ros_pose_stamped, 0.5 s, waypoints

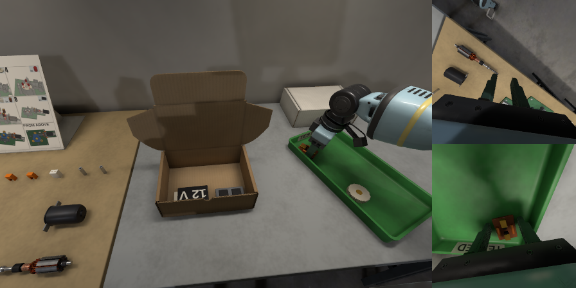R 581 -367 17, 8 7 -99, -64 77 0, 57. L 251 473 170, 1 1 -100, -42 91 0, 30. Base. Head -5 46. Camera 177 -7 499, 69 -6 -72, -9 -100 0
right_pose: {position: {x: 0.5807, y: -0.3668, z: 0.0170}, orientation: {x: -0.342, y: 0.938, z: 0.017, w: 0.051}}
right_gripper: {position: 0.0566}
left_pose: {position: {x: 0.2513, y: 0.4728, z: 0.1700}, orientation: {x: -0.213, y: 0.977, z: 0.003, w: 0.005}}
left_gripper: {position: 0.0295}
base: {forward: 0.0000, left: 0.0000, turn_left: 0.000}
head: {pan: -0.088, tilt: 0.804}

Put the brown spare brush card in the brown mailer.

right_pose: {position: {x: 0.5812, y: -0.3677, z: 0.0151}, orientation: {x: -0.342, y: 0.938, z: 0.018, w: 0.052}}
right_gripper: {position: 0.0332}
left_pose: {position: {x: 0.2515, y: 0.4728, z: 0.1700}, orientation: {x: -0.213, y: 0.977, z: 0.003, w: 0.005}}
